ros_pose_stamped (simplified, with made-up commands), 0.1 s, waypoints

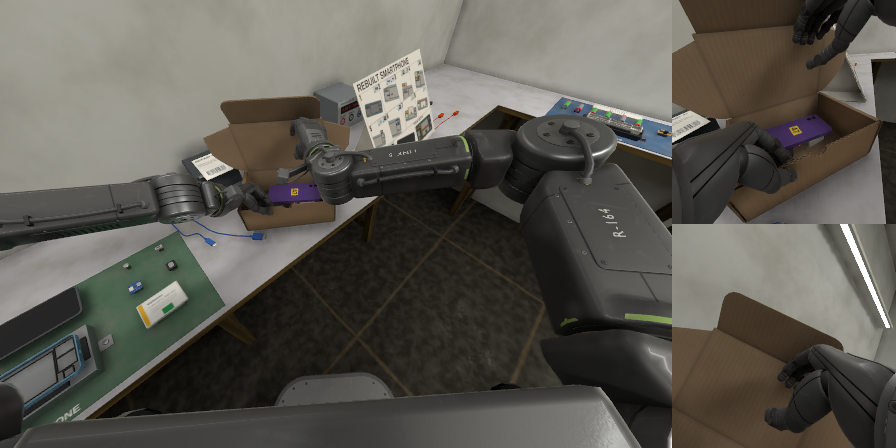R 600 62 189, 65 39 -66, 71 2 71, 35, tips 12 16 104, 18 63 105, 3 63 106, -11 62 102, -23 64 91. L 508 138 69, 1 -54 -84, -100 -2 0, 0, tips 13 -33 104, 19 -44 105, 3 -43 105, -9 -42 102, -23 -43 91. Base. Camera 130 -3 473, 63 -4 -78, -6 -100 0
right_pose: {position: {x: 0.6003, y: 0.0625, z: 0.1887}, orientation: {x: 0.582, y: 0.700, z: 0.391, w: 0.137}}
right_gripper: {position: 0.0346}
right_thumb: {thumb_x: 0.0122, thumb_y: 0.0158, thumb_z: 0.1043}
right_index: {index_x: 0.0180, index_y: 0.0629, index_z: 0.1055}
right_middle: {middle_x: 0.0030, middle_y: 0.0630, middle_z: 0.1056}
right_ring: {ring_x: -0.0107, ring_y: 0.0625, ring_z: 0.1017}
right_little: {little_x: -0.0233, little_y: 0.0643, little_z: 0.0913}
left_pose: {position: {x: 0.5077, y: 0.1382, z: 0.0688}, orientation: {x: 0.685, y: -0.671, z: 0.203, w: 0.197}}
left_gripper: {position: 0.0000}
left_thumb: {thumb_x: 0.0131, thumb_y: -0.0330, thumb_z: 0.1042}
left_index: {index_x: 0.0190, index_y: -0.0435, index_z: 0.1050}
left_middle: {middle_x: 0.0032, middle_y: -0.0435, middle_z: 0.1052}
left_ring: {ring_x: -0.0093, ring_y: -0.0420, ring_z: 0.1019}
left_little: {little_x: -0.0231, little_y: -0.0435, little_z: 0.0913}
base: {forward: 0.0000, left: 0.0000, turn_left: 0.000}

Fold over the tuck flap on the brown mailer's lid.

right_pose: {position: {x: 0.5871, y: 0.0618, z: 0.2026}, orientation: {x: 0.579, y: 0.699, z: 0.394, w: 0.143}}
right_gripper: {position: 0.0260}
right_thumb: {thumb_x: 0.0127, thumb_y: 0.0197, thumb_z: 0.1038}
right_index: {index_x: 0.0180, index_y: 0.0593, index_z: 0.1050}
right_middle: {middle_x: 0.0030, middle_y: 0.0599, middle_z: 0.1051}
right_ring: {ring_x: -0.0107, ring_y: 0.0597, ring_z: 0.1017}
right_little: {little_x: -0.0233, little_y: 0.0604, little_z: 0.0913}
left_pose: {position: {x: 0.5077, y: 0.1381, z: 0.0691}, orientation: {x: 0.685, y: -0.671, z: 0.203, w: 0.197}}
left_thumb: {thumb_x: 0.0142, thumb_y: -0.0551, thumb_z: 0.0942}
left_index: {index_x: 0.0170, index_y: -0.0334, index_z: 0.1005}
left_middle: {middle_x: 0.0036, middle_y: -0.0400, middle_z: 0.1034}
left_ring: {ring_x: -0.0089, ring_y: -0.0368, ring_z: 0.0992}
left_little: {little_x: -0.0223, little_y: -0.0435, little_z: 0.0913}
base: {forward: 0.0000, left: 0.0003, turn_left: 0.000}
